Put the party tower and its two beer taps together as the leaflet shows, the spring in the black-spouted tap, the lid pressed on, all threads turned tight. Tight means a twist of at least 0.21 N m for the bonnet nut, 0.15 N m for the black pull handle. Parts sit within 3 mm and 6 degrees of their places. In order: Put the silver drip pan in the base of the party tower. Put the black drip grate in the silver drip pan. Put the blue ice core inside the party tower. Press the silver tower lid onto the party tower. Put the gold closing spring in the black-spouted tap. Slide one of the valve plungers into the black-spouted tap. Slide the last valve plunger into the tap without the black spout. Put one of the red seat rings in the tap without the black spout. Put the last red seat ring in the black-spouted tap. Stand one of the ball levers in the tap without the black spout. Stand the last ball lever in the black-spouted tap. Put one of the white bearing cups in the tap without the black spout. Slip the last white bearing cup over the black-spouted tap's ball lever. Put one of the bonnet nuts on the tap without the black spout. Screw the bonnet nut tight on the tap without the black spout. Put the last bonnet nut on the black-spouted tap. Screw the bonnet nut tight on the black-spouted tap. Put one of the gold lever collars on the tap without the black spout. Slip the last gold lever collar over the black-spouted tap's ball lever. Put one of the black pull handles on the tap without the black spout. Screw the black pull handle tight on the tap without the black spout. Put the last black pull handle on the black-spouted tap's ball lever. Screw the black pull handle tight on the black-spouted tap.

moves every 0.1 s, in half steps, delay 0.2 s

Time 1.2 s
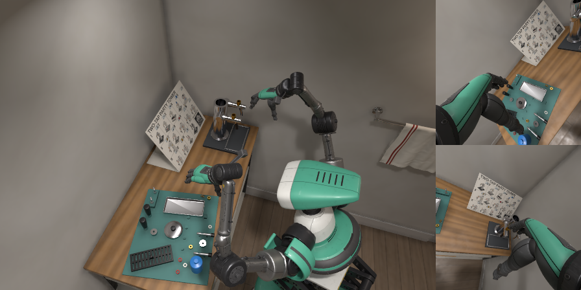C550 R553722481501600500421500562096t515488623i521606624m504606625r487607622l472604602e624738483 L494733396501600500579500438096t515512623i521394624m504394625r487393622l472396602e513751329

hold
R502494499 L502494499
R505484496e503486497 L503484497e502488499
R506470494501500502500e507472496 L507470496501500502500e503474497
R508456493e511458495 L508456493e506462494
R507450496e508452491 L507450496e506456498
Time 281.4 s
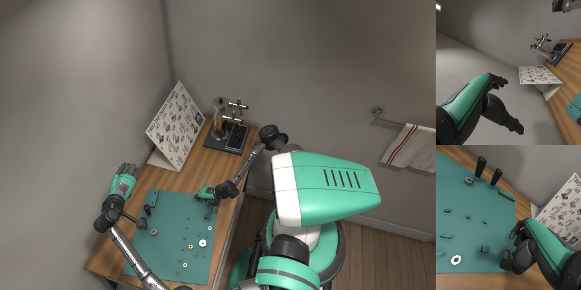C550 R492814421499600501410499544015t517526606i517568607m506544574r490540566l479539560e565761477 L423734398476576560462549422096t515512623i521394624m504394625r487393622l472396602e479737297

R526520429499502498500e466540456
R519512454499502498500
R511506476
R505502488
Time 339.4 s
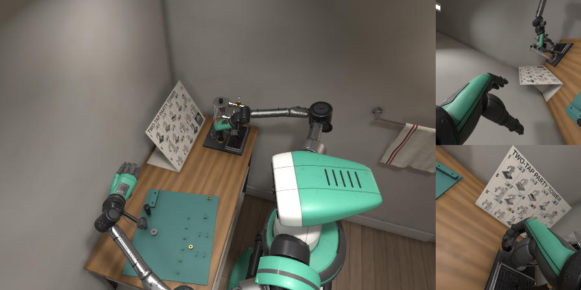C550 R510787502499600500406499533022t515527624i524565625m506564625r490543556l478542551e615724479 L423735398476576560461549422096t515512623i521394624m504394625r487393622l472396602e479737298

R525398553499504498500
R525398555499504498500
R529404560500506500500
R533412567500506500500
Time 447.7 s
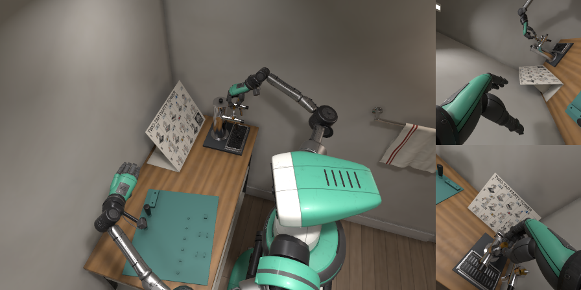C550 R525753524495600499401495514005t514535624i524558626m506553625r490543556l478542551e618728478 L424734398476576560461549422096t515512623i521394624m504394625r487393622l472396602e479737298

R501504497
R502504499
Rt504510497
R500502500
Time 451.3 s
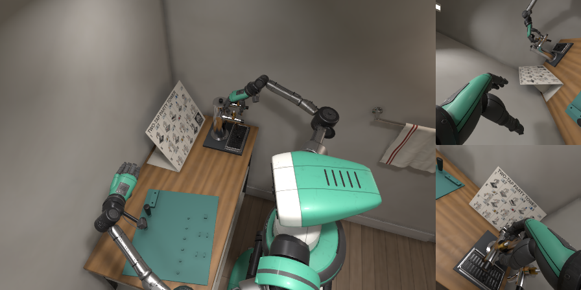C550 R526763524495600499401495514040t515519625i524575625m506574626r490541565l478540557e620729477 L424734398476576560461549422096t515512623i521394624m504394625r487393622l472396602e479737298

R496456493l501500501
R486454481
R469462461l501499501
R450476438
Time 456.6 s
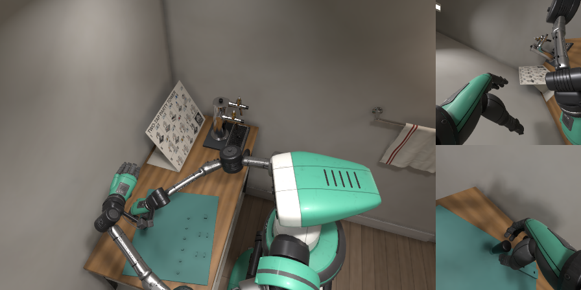C550 R423806397500600500401500514040t515519625i524575625m506574626r490541566l479539560e520751440 L423734398476576560461549422096t515512623i521394624m504394625r487393622l472396602e479737298

Rt500506500i500495500m500495500
hold
Rt500506500i500495500m500495500
Rt500505500i500495500m500495500
Rt500505500i500495500m500495500
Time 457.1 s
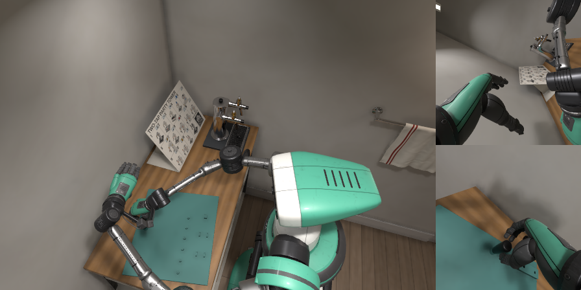C550 R423806396500600500401500514033t515523625i524571625m506571626r490541566l479539560e520751440 L423734398476576560461549422096t515512623i521394624m504394625r487393622l472396602e479737298

Rt500505500i500495500m500495500
Rt500501500i499495500m500494500
Rt500502499i499499499m500499499
Rt501509497i499497499m500497498r500500499l500500499
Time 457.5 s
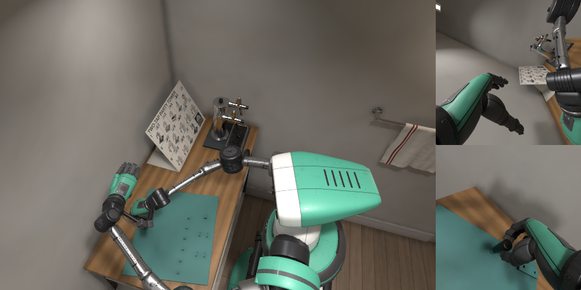C550 R423806396500600500401500514023t515528625i524566626m506566626r490541566l479539560e520751440 L423734398476576560461549422096t515512623i521394624m504394625r487393622l472396602e479737298

Rt502518495i499495498m500496497r500500497l500500497
Rt502519494i499492498m500493497l501500497
Rt501517495i499491498m500492497r500500497
R500490500r500500497l501501497
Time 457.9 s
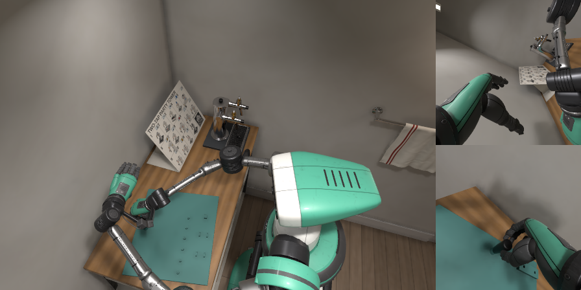C550 R423806396500600500401500514022t515528624i524566625m506564625r490541566l479539559e520751440 L423735398476576560461549422096t515512623i521394624m504394625r487393622l472396602e479737298

R500474500i499490497e497482505
R500462500r500500497
R500462500r499500497l500500498
R502472499
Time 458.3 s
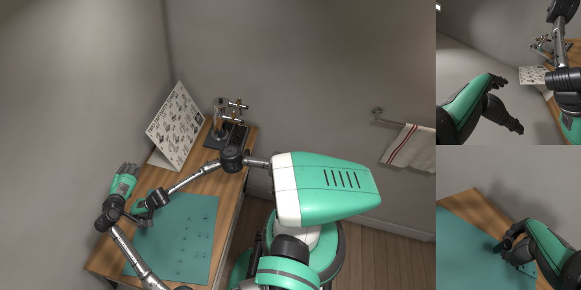C550 R423805396500600500401500514020t515530624i524566626m506564625r491541562l480539555e519750440 L423735398476576560461549422096t515512623i521394624m504394625r487393622l472396602e479737298

Rr500501497l500500498
hold
hold
R517486514r499501498l500501499
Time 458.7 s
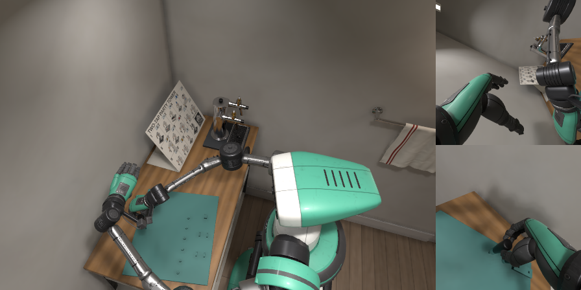C550 R423799396500600500401500514020t515530624i524565625m506564625r490540559l479540553e519747441 L423734398476576560461549422096t515512623i521394624m504394625r487393622l472396602e479737298

R535472527500502500500
R555458548
R566452559500504500500
R572446570499506498500r500501499l500501500e555478583
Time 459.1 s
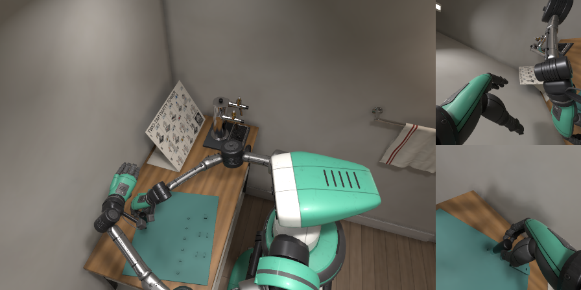C550 R425797398500600500401500514020t515530624i524565625m506564625r490542557l479540552e521747446 L423735398476576560462549422096t515512623i521394624m504394625r487393622l472396602e479737298

R573446574499506498500e560474580
R570446579499504498500e565476574
R568448579499504498500e569478569
R565450582499504498500
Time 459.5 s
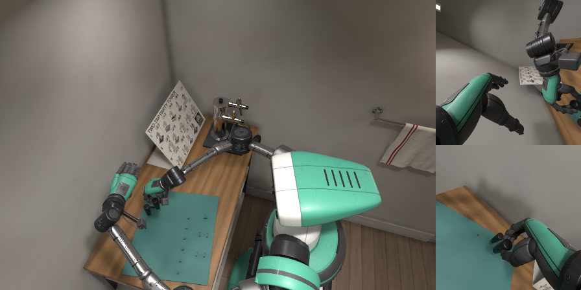C550 R441786412499600500402499518020t515530624i524565625m506564625r490543556l478542551e532743462 L423734398476576560461549422096t515512623i521394624m504394625r487393622l472396602e479737298

R564450585499506498500
R564450587
R563448587500504500500
R561450588500506500500
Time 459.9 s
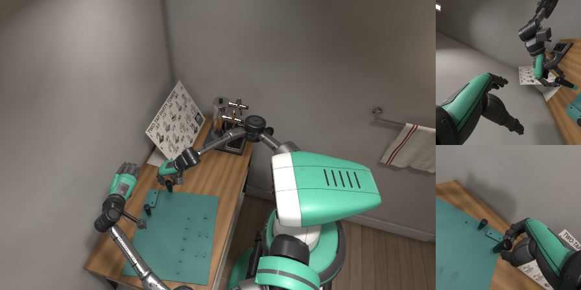C550 R452778426499600500402499520020t515530624i524565625m506564625r490543556l478542551e547739475 L423735398476576560461549422096t515512623i521394624m504394625r487393622l472396602e479737298

R561452588499506498500
R559454591501504497500e584476527
R559452591501504497500
R557452591499504498500
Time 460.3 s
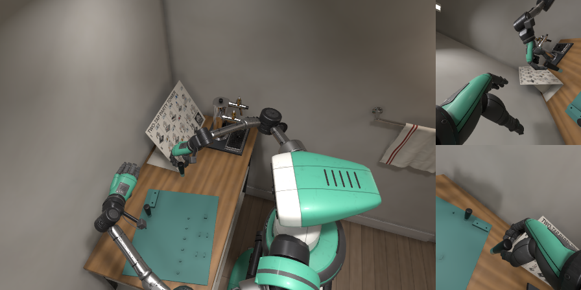C550 R467766446499600500403499525020t515530624i524565625m506564625r490543556l478542551e564736483 L424734398476576560461549422096t515512623i521394624m504394625r487393622l472396602e479737298

R557454589500506500500
R556454592500506500500
R556454592
R556456592499504498500
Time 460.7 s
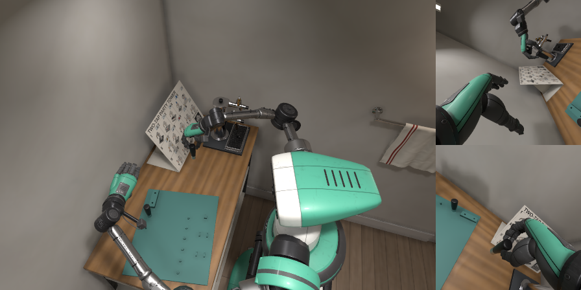C550 R479757465500600500404500528020t515530624i524565625m506564625r490543556l478542551e580732486 L423734398476576560461549422096t515512623i521394624m504394625r487393622l472396602e479737298

R556458592500506500500
R556458592500506500500
R556458592500506500500
R557460591
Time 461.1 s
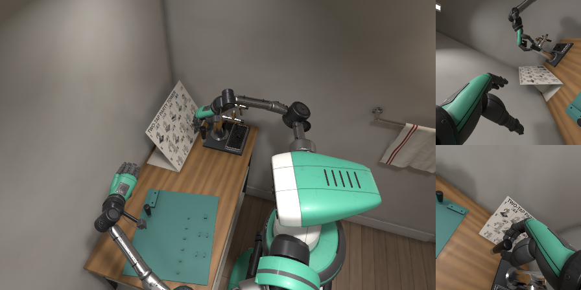C550 R490748484500600500405500531020t515530624i524565625m506564625r490543556l478542551e592730485 L423734398476576560461549422096t515512623i521394624m504394625r487393622l472396602e479737298

R558462593502504499500
R558464593502506499500
R558466593
R558468593500504500500
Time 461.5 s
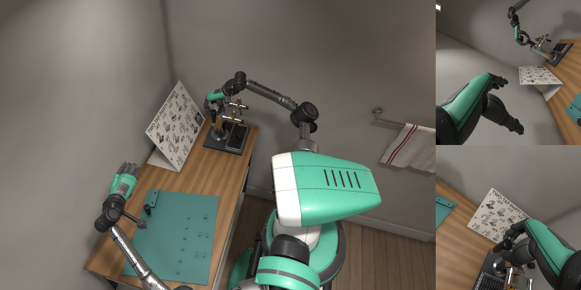C550 R502740503500600500406500534020t515530624i524565625m506564625r490543556l478542551e600729484 L424734398476576560461549422096t515512623i521394624m504394625r487393622l472396602e479737298

R561470594499506498500
R561474594499506498500
R561478594502506499500
R562484594
